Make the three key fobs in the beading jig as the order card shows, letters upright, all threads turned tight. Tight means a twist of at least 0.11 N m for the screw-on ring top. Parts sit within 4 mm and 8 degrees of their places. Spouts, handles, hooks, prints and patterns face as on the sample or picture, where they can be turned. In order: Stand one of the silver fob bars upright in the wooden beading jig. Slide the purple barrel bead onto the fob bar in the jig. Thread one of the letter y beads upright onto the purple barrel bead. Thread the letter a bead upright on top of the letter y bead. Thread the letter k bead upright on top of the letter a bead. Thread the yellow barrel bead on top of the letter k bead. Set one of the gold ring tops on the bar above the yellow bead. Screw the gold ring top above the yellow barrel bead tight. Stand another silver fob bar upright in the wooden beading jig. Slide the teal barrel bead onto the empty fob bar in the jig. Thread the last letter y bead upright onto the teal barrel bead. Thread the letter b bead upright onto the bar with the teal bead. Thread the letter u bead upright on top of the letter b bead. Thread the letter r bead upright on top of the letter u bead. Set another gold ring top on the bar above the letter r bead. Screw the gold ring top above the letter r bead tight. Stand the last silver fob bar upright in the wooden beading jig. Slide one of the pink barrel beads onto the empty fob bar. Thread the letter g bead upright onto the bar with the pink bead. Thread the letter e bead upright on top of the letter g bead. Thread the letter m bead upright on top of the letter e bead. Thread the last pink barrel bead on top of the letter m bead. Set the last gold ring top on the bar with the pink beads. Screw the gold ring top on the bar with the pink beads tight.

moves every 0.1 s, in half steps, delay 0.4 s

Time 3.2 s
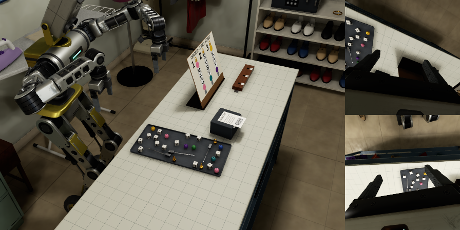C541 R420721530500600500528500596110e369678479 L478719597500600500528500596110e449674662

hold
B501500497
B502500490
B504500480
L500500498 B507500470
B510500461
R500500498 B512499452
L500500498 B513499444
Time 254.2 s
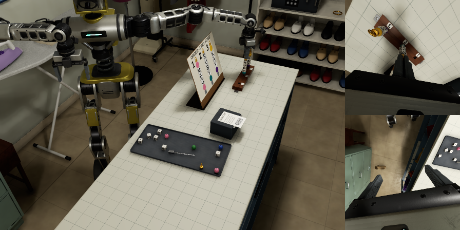C541 R388701545500600500600500506110e317648558 L595746655501600500500500400003e523681659

L498502500502612500500
L498502500500612500500
L498502502500608502500
L500502500500588500500
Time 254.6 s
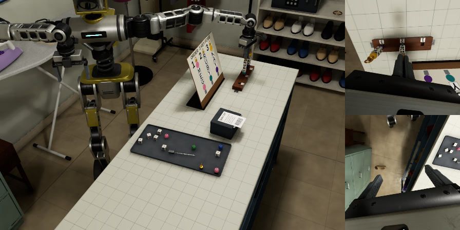C541 R388701545500600500600500506110e317649558 L595746655501600500425500434003e523682659

L500502500502564500500e502508498
L500502500502536500500
hold
hold
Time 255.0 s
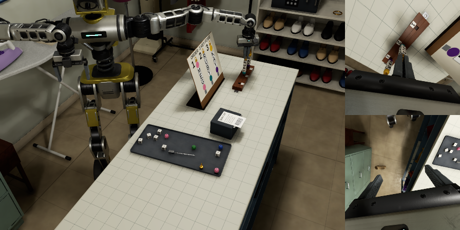C541 R388701545500600500600500506110e317649558 L594746655500600500400500510003e523682660

L500502500500500500527
hold
hold
hold
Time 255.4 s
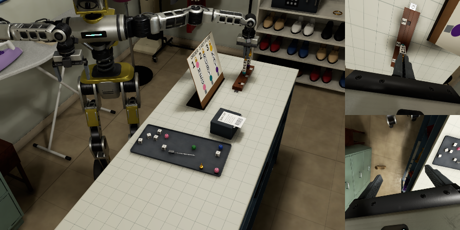C541 R388701545500600500600500506110e317648558 L594746655500600500408500540003e523683660

L500500500500492500500
L500502500500452500500
L500502502500410500500
L500504502500392500500
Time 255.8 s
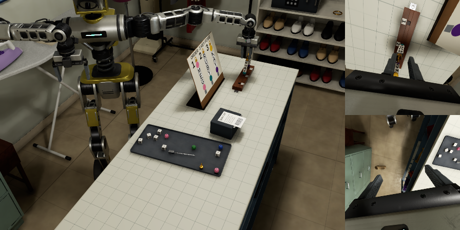C541 R388701545500600500600500506110e317649558 L594746655500600500408500540030e523683660

L502506500500394500500
L502506500500418500500
L500506500500446502500e498510498
L500506500500460502500
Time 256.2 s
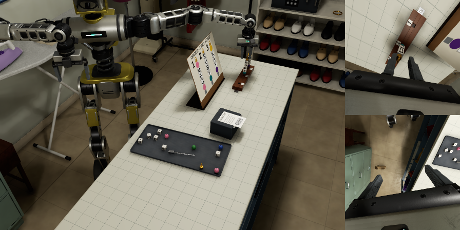C541 R388701545500600500600500506110e317648558 L594746655500600500400500507030e523682660

L500506500500464500500
L500506500500464500500
L500506502500458500500
L500508500500432502500
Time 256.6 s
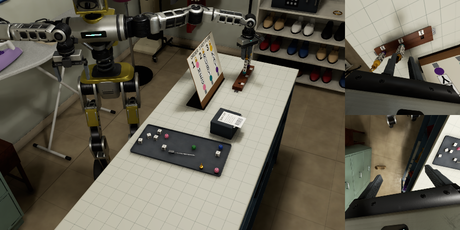C541 R388701545500600500600500506110e317648558 L594746655500600500415500448030e523682659

L500508500500404502500
L500510500500390500500
L500510502500388500500
L500512500498388500500e500508502
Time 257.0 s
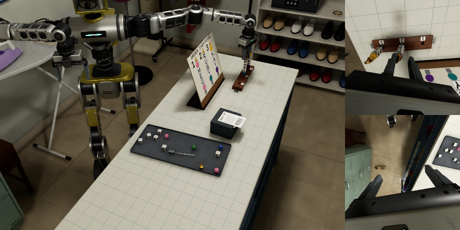C541 R388701545500600500600500506110e317648558 L594746655501600500433501426030e523682660

L502512498498388500500
L502514498498388502500
L502514500498392502500
L502516498500410500500
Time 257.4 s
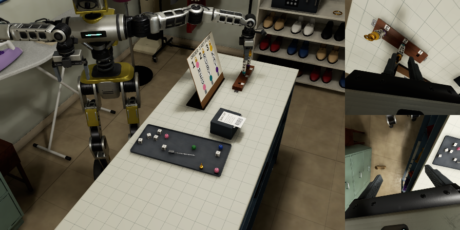C541 R388701545500600500600500506110e317648558 L594746655500600501503501400030e523681659

L502516498500436500479
L502516498498466500500
hold
hold
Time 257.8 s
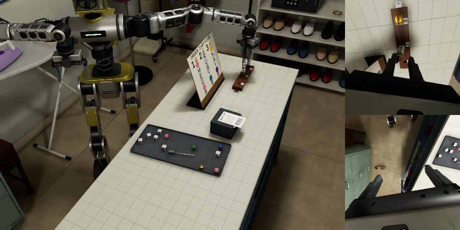C541 R388701545500600500600500506110e317648558 L594746656500600500576500435030e524681658

L502518498500508500500
L502518498500548500500
L504518501500584500500
L504518501500578500500e498514502
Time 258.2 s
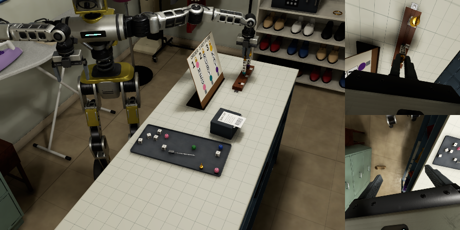C541 R387701545500600500600500506110e317648558 L594746655500600500592500461012e524681658

L502518498500556500500
L502518498500544500500
L502518500500540500500
L502518500500540500500
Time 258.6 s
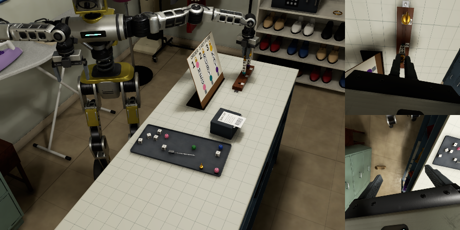C541 R387701545500600500600500506110e317648558 L594746655500600500576500435012e524681659

L504518501500540500500
L504518501500540500500
L502518500500538500500
L502518500500538500500
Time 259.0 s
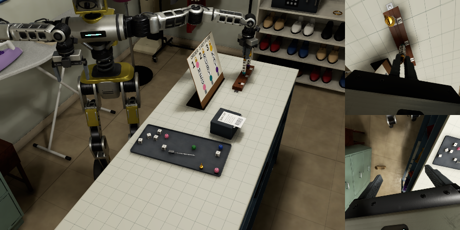C541 R387701545500600500600500506110e317648558 L594746655500600500548500412012e523682659

L502518500500540502500
L502518500500540502500
L502518500500544500500
L502518500500570500500
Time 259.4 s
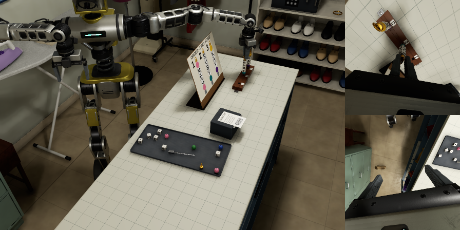C541 R387701545500600500600500506110e317648558 L594746655500600500522500403012e523682659

L502518500500598502500
L502518500500612502500e498516500
L502518500500616500500
L502518500500616500500
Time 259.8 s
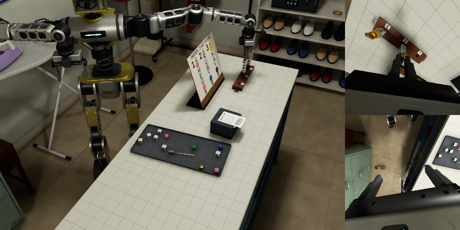C541 R387701545500600500600500506110e317648558 L594746655500600500493500400012e523682659

L502518500500616502500
L502518500500614502500
L502518500500608502500
L500518500500576502500
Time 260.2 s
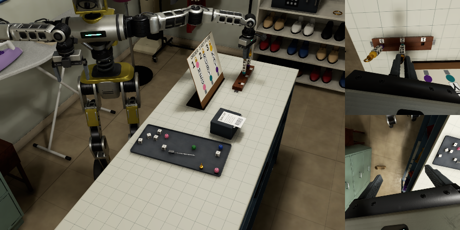C541 R387701545500600500600500506110e317648558 L594746655501600500426501433011e523683659

L500518500500542502500
L502518502500524502500
L502518502500520502500
L502518500500522502500
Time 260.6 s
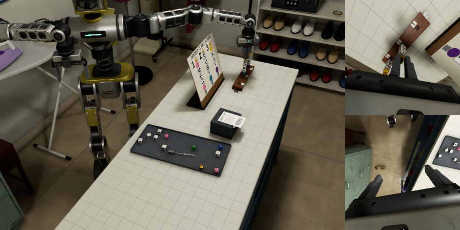C541 R387701545500600500600500506110e317648558 L594746655501600500400501508011e523682659

L502518500500520500520
L502518500500512500500
hold
L500516502502502502500
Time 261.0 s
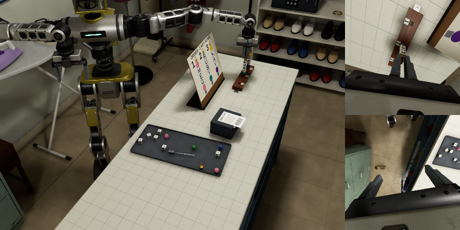C541 R387701545500600500600500506110e317648558 L594746655500600500405501531010e523682659

hold
hold
hold
hold
